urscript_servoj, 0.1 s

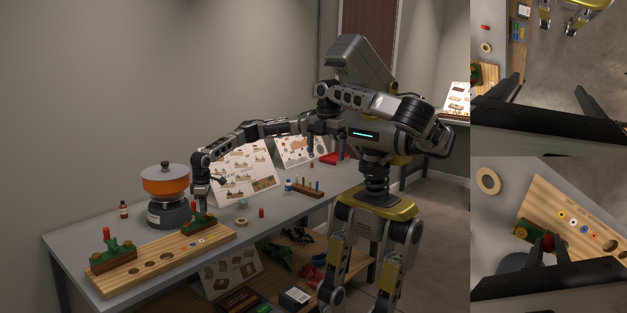R joints 73 57 -82 68 84 -80 56, 504 -428 121, 0 0 -100, 71 70 0, 22. L joints 116 9 -80 106 -61 95 -79, 277 -38 391, 0 0 -100, 0 100 0, 110. Torso joints 475. Base. Camera 1275 656 773, -62 -72 -31, -75 66 -3
servoj([1.2768, 0.9959, -1.4382, 1.1853, 1.4685, -1.4039, 0.9801]) # right
rq_move(203) # right
servoj([2.0276, 0.1487, -1.3903, 1.8495, -1.0657, 1.6647, -1.3720]) # left
rq_move(0) # left
set_torso([0.475])
set_base([0.000, 0.000, 0.0000])

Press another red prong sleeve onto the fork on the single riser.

servoj([1.2806, 0.9963, -1.4368, 1.1853, 1.4691, -1.4097, 0.9793]) # right
rq_move(180) # right
servoj([2.0268, 0.1487, -1.3915, 1.8509, -1.0668, 1.6634, -1.3714]) # left
set_base([0.000, 0.000, -0.0002])
